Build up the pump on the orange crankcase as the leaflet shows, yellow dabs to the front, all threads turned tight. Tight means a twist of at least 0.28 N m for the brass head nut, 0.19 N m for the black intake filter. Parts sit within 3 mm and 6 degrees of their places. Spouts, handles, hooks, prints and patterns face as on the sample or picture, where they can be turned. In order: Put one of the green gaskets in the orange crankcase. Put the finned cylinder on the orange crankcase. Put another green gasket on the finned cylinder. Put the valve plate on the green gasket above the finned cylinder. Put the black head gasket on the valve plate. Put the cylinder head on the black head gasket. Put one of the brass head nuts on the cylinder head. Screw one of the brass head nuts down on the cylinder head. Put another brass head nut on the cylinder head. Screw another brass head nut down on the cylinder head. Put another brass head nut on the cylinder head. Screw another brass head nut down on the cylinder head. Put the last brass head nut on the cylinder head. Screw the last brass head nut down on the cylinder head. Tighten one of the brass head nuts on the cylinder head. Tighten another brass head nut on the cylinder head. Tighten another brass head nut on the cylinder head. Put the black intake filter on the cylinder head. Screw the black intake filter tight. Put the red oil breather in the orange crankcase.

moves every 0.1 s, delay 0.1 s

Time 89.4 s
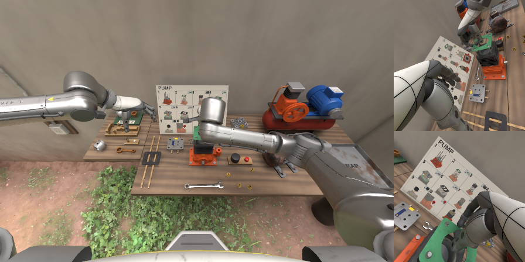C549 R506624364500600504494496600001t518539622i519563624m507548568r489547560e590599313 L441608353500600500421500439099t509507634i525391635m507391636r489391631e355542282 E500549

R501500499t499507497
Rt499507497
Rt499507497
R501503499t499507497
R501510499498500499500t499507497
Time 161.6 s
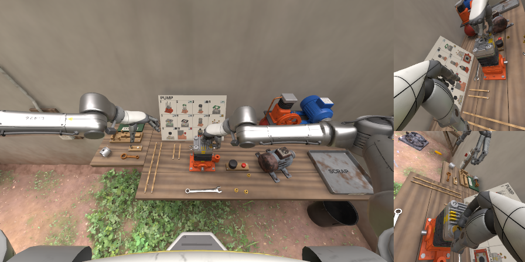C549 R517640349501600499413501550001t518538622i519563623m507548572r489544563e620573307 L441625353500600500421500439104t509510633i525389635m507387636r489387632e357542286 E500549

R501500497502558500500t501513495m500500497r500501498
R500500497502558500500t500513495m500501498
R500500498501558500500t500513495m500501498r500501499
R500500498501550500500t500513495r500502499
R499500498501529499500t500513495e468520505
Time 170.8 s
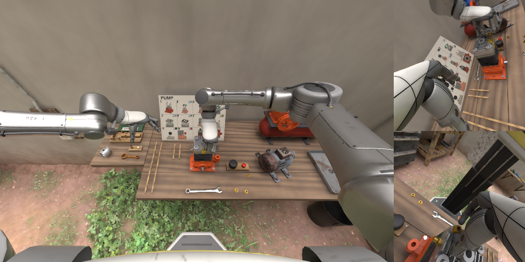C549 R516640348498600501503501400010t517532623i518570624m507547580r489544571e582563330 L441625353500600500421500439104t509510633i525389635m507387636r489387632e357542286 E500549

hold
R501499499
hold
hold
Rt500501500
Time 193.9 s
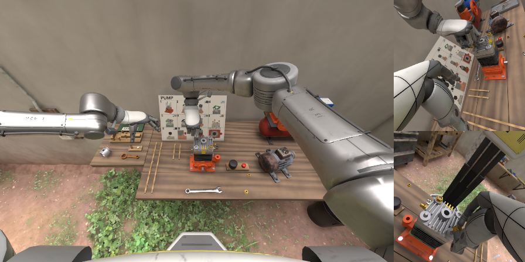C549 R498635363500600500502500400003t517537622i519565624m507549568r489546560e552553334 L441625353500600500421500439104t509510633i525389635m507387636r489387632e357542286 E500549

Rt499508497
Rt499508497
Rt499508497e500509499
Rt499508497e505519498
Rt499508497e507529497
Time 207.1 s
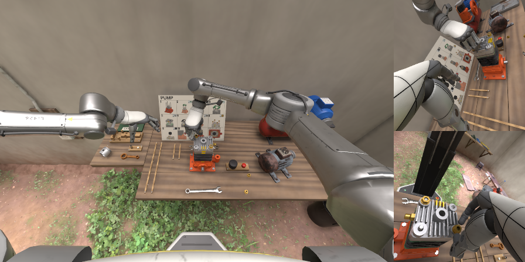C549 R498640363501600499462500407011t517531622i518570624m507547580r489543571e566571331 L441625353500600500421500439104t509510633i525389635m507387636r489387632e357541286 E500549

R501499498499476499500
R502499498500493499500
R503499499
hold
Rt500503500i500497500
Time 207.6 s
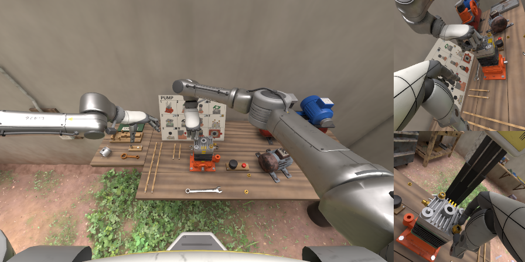C549 R498640363502600499502499400011t517531622i518570624m507547580r489543571e554570332 L441625353500600500421500439104t509510633i525389635m507387636r489387632e357541286 E500549

R501499498500499500500t501504500i501495500
R501499498500501500500t501504500
R502499498500505500500t501504500i501495500
R502499499501519500500t501504500i500498500e512500501
R502500499501537500500t501504501i499500500
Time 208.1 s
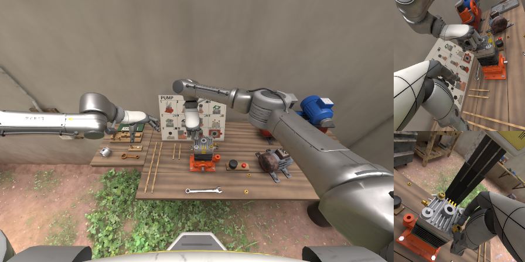C549 R498640363502600499500499400004t517536622i519566624m507547580r489543571e554570332 L441625353500600500421500439104t509510633i525389635m507387636r489387632e358541286 E500549

R503500500501551500500t500502499i500496498
R503499499501557500500t501507497i502490495m500500497r500500497e558505493
R503499499502558500500t501513495i503485493
R503499499502558500500t501514495i503485493m500500496r500500497
R503499499502556501500t501514494m500500497r500500497
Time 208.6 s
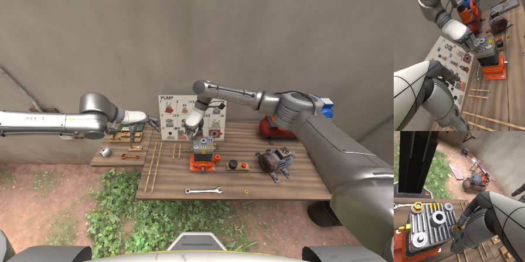C549 R498640363504600499426502432003t517537622i519565623m507547578r489543569e578571329 L441625353500600500421500439104t509510633i525389635m507387636r489387632e357541286 E500549

R503499499501553501500t501514494m500500497r500500497
R503500498501551501500t501514494m500500497r500500497
R503500497502550501500t501514494m500500497r500501497e527516483
R502499497502549501500t501514494m500500497r500501497
R502499496502552501500t501514494m500500497r500501497
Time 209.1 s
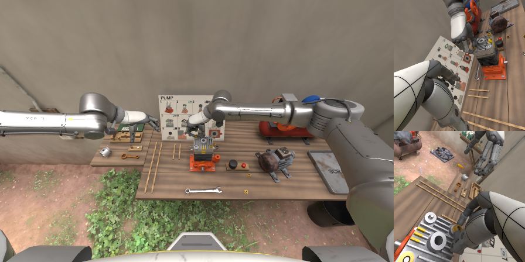C549 R499640364504600499402504519003t517537622i520565623m507547573r489544564e599573321 L441625353500600500421500439104t509510633i525389635m507387636r489387632e357541286 E500549

R501499496502555500500t501514494m500500497
R500499497502557500500t501514494m500501497r500501498
R500499497502558500500t501514495i502485493
R500499497502558500500t501513495r500502499
R499499497502555499500t501513496
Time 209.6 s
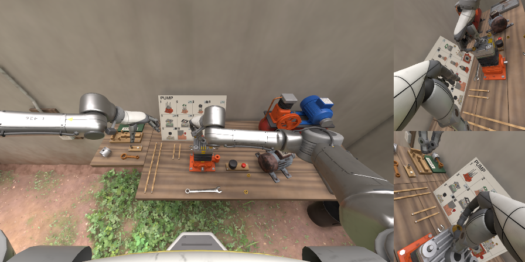C549 R499640363502600498459503591002t518538621i520565624m507548568r489545561e594595314 L441625353500600500421500439104t509510633i525389635m507387636r489387632e357542286 E500549

R499499497502537499500t501513495
R499499498501516499500t501513495
Rt501513495
hold
Rt501510496i501488494
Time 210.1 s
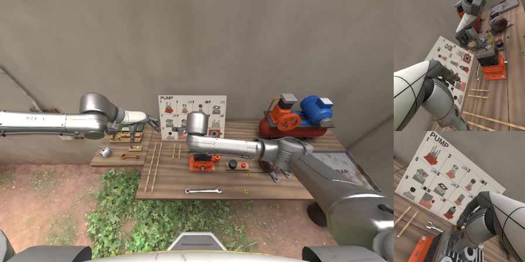C549 R499640363502600499511501599002t518538622i520565624m507548568r489547560e580604313 L441625353500600500421500439104t509510633i525389635m507387636r489387632e357542287 E500549

R499499499499500499500t500504499i500495498
R499499499499499498500t500499500i501500500
R499497499499497499500i501501500e500493505
R500495499499493500500
R501495500499476500500t500499500i500501500
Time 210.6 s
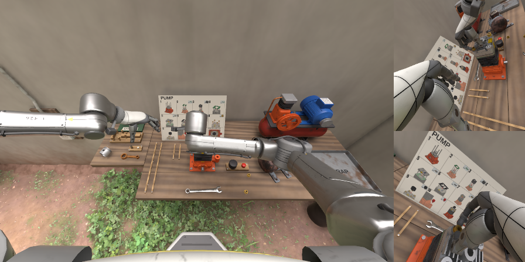C549 R499640363503600498509502600004t517536622i520566624m507548568r489547560e580603314 L441625353500600500421500439104t509510633i525389635m507387636r489387632e357542287 E500549

R502497500499457501500t500497500i500503500
R502499499498445502500t499496500i499504500
R502499499497442502500m500499505r500498504e540462505
R501498500497442502500i499502499m500500506r500497507
R501498501497443503500t500499500i499501499m500500506r500497507
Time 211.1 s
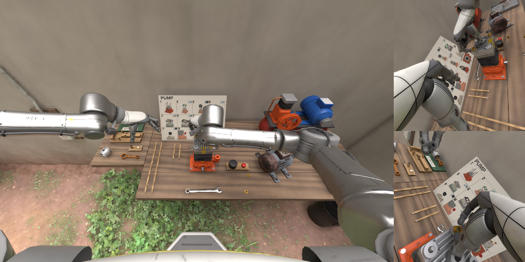C549 R499639363505600497442505581009t517533622i519569624m507548569r489546561e595591315 L441625353500600500421500439104t509510633i525389635m507387636r489387632e357542287 E500549

R500498501497445503500t500499500m500500506r500499506
R500497501498447503500i499500500m500499505r500500504
R500497501498447503500m500499504r500500503
R500498500497446502500
R499498498497444502500m500500502
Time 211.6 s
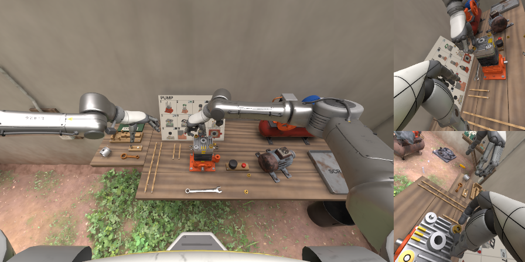C549 R499639364505600499400505499010t517532622i518570624m507547579r489544570e596570324 L441625353500600500421500439104t509510633i525389635m507387636r489387632e357541286 E500549

R498499497497443502500
R498500497497443502500
R499500497497442501500
R499500497497442500500
R500500497497442500500e430493504
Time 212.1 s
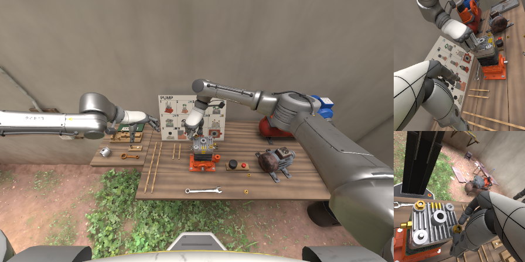C549 R498640364503600499446500416010t517532622i518570624m507547580r489543571e570571330 L441625353500600500421500439104t509510633i525389635m507387636r489387632e357541286 E500549

R500500497498456500500
R501499498499478499500
hold
hold
R501499498
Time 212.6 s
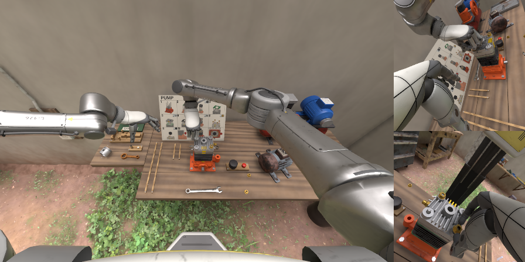C549 R499640363503600497502497400010t517532622i518570624m507547580r489543571e552570332 L442625353500600500421500439104t509510633i525389635m507387636r489387632e358541286 E500549

hold
R500499498500498500500t500501500i500498500
R501499498500492500500t501504500i501495500e488494500
R501498498500488501500e486490501
R501498498500494500500t501504500i501495500
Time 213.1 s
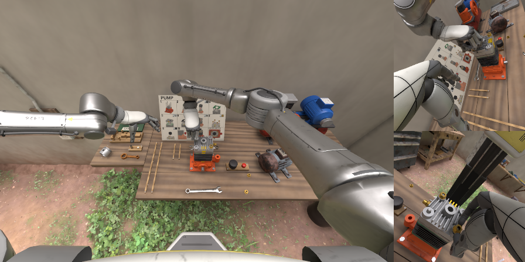C549 R498640363504600497507497400008t517533622i518569624m507547580r489543571e551569332 L441625353500600500421500439104t509510633i525389635m507387636r489387632e357541286 E500549

R501499498500508500500t500504500i500495500
R502499499501527500500t501504501i499500500e519501501
R503499500502543499500t500502499i500497498
R503500500502551499500t501507497i502491496m500500497r500500498
R502500499502553500500t501512495i503485493r500500497
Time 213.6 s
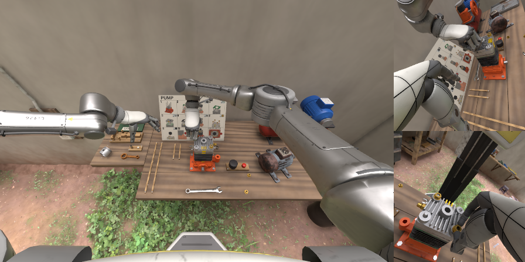C549 R498640363504600498480499402003t517537623i518566624m507547580r489543571e558567332 L442625353500600500421500439104t509510633i525389635m507387636r489387632e358541286 E500549

R502499499502554500500t501514495m500500496r500500497
R503499499502554500500t501515494i502486493m500500497r500500497
R503499499502553500500t501515494m500500497r500500497
R503499499502552500500t501515494m500500497r500500497e545491488
R503499499502549500500t501515494m500500497r500500497
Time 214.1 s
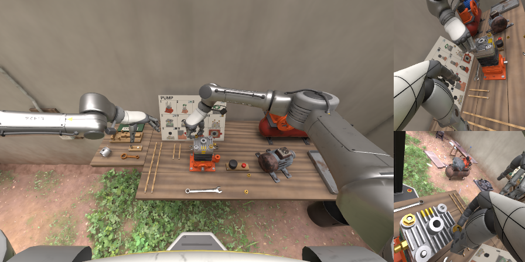C549 R498640364505600498410504457003t517536622i519564623m507547575r489543567e585568328 L441625353500600500421500439104t509510633i525389635m507387636r489387632e357541286 E500549

R503499498502545500500t501515494m500500497r500501497
R502500498502543500500t501515494m500500497r500501497e521500491
R502500497502544500500t501513495m500500497
R501499496502546500500t501513495m500500497r500501498
R501500496502549500500t501513495i503485493m500501498
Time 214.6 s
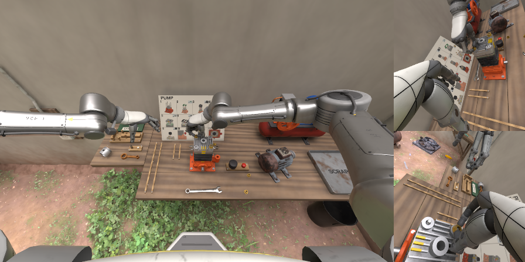C549 R499640364505600497407505536002t518538622i519565624m507547570r489544562e599567323 L441625353500600500421500439104t509510633i525389635m507387636r489387632e357542286 E500549

R501500496503552499500t501513495m500501498r500501499
R500500496503553499500t501513495m500501499r500502499
R499500497503553499500t501513495e466535500
R499500497502553499500t500513495
R499500497502545498500t500513495
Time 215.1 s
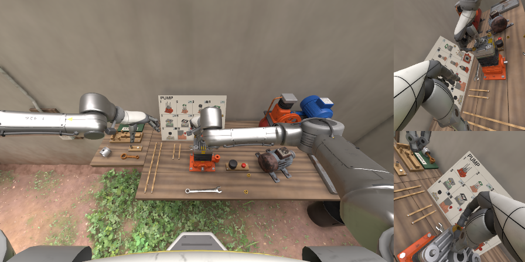C549 R499640363503600497470503595002t518538622i519564624m507548568r489547560e593587319 L441625353500600500421500439104t509510633i525389635m507387636r489387632e357541286 E500549

R499499497501526498500t500513495
Rt500513495
Rt500513495
Rt500513495
Rt500508498i501491496
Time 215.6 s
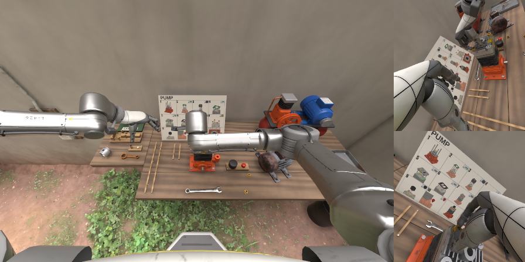C549 R499640363503600498511502599002t518538622i519564624m507548568r489547560e582594319 L441625353500600500421500439104t509510633i525389635m507387636r489387632e357541286 E500549

R499500498499500499500t500501500i500498500
R499499499499499498500t500499500i500501500
R499496499499496499500
R500495499499487500500t500499499i500501499e510488503
R501496499498468501500i500501500e529480501
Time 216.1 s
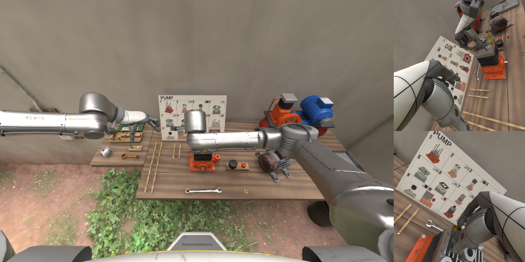C549 R499639363505600497508503600004t517537622i519566625m507548568r489547560e582593320 L441625353500600500421500439104t509510633i525389635m507387636r489387632e357541286 E500549

R502498499497451502500t500496500i500504500e540474498
R503499500497443503500m500499502r500499502
R502499500497442503500m500499505r500498505e532462501
R501499500497442503500t499498501i499501500m500498508r500497507
R500498500496444503500m500499508r500498507
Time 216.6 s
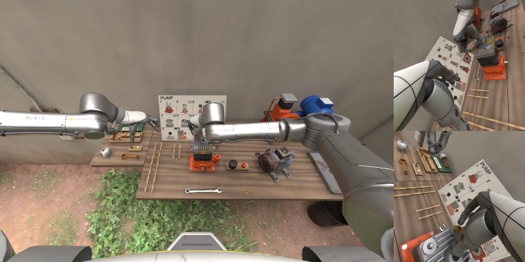C549 R499640363507600496435507576009t517533622i519570624m507547570r489546562e597580320 L441625353500600500421500439104t509510633i525389635m507387636r489387632e357541287 E500549

R500497501497449504500m500500506r500499505
R500497502497452504500i500500499m499501504r500500504
R500497501497453503500
R499497499497451502500
R499498497496448502500m500500501
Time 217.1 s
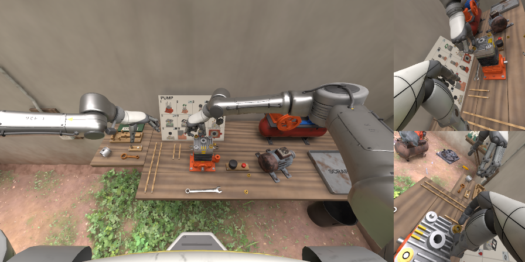C549 R499640364506600497400506496010t517532622i518570624m506547579r489544571e593561327 L441625353500600500421500439104t509510633i525389635m507387636r489387632e357542286 E500549

R499500497496444502500
R498500497496442502500
R499500497496442502500
R499500497496442502500e427501506
R500501497497442501500
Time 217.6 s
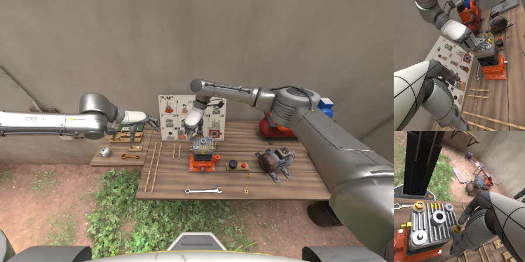C549 R498640363504600497446500416010t517532622i518570623m507547580r489544571e568568331 L441625353500600500421500439104t509510633i525389635m507387636r489387632e357541286 E500549

R500500497498456500500
R501499497499478499500
hold
hold
hold
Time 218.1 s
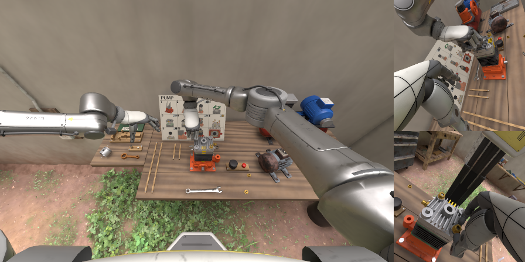C549 R498640363505600497503496400010t517532622i518570623m507547580r489544571e551568332 L442625353500600500421500439104t509510633i525389635m507387636r489387632e358541286 E500549

hold
R500499498500497500500t500503500i500498500
R501498498499495500500t501505500i500496500
R501498498500499500500t501505500i500496500
R501499499501508500500t501505500i500495500
